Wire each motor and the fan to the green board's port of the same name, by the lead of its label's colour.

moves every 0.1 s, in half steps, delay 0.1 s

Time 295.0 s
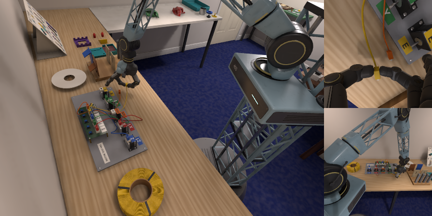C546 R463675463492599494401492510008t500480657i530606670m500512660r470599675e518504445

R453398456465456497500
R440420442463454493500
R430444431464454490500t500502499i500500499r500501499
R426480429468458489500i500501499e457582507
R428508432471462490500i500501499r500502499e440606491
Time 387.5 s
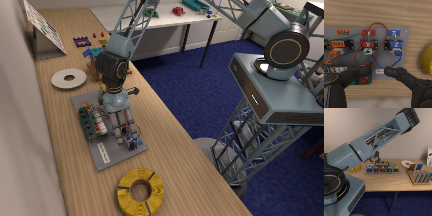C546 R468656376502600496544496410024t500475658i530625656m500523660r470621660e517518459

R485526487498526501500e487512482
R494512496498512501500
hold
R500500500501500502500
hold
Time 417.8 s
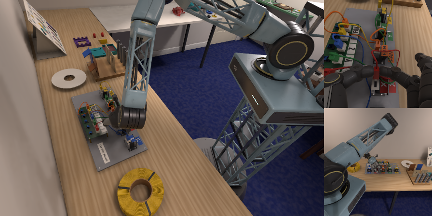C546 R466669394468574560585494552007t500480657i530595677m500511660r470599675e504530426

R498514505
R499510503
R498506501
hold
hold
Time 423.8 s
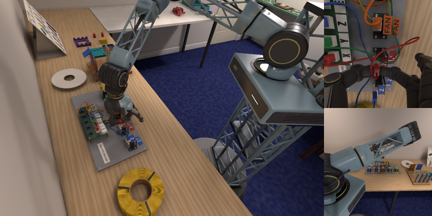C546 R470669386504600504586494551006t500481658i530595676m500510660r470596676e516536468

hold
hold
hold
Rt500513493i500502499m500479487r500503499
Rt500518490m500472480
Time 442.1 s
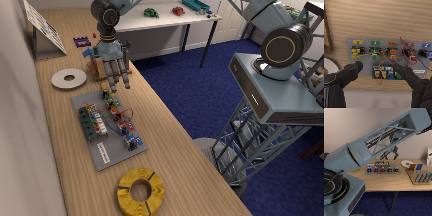C546 R453633428501600500552500415071t500452675i530624657m500546677r470619662e538509484

R445560528
R447558527
R449556524
R460544519
R473530513e486534498
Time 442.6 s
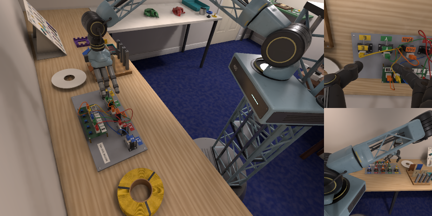C546 R439648435501600500552499415071t500452675i530624657m500546677r470619662e529524483

R486512509e494518501
Re498506501
R500498500
hold
hold
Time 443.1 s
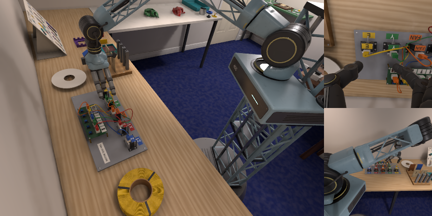C546 R435652437501600500552500415071t500452675i530624657m500546677r470619662e527529482

R500500500
R500498500
R502484499
R507464501
R517438503
R530420508
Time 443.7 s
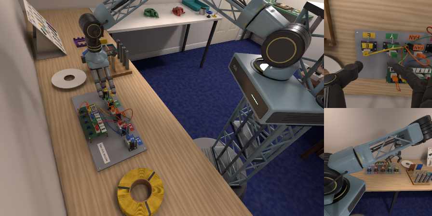C546 R436649437500600500552500415071t500452675i530624657m500546677r470619662e528526483

R550414512
R568420517
R580428520e568432532
R581436521e570438531
R566452518501500497500e557452522
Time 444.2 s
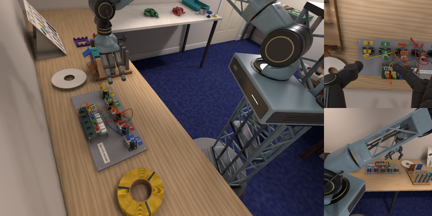C546 R450628440500600501552501415071t500452675i530624657m500546677r470619662e542508488

R545468512
R522486505
R507496501
R503500501
R500500500
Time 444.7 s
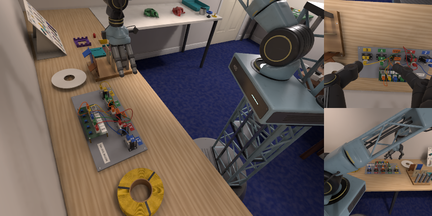C546 R460621443500600501552501415071t500452675i530624657m500546677r470619662e551501491

hold
hold
hold
R499500498
hold
R499500498
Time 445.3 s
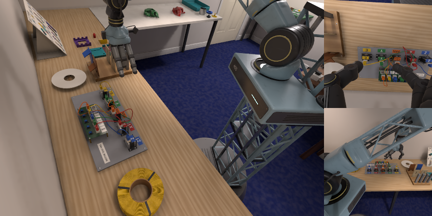C546 R460621443501600501552500415071t500452675i530624657m500546677r470619662e551501491

hold
hold
hold
hold
hold
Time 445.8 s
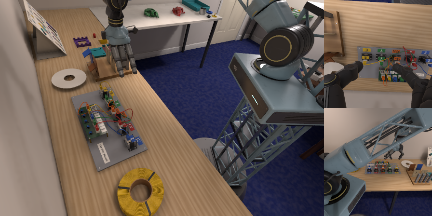C546 R460621442501600501552501415071t500452675i530624657m500546677r470619662e551501491

hold
hold
hold
hold
hold
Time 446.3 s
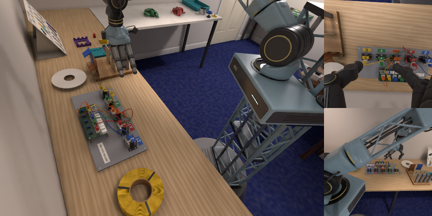C546 R460621442501600501552501415071t500452675i530624657m500546677r470619662e551501491

done
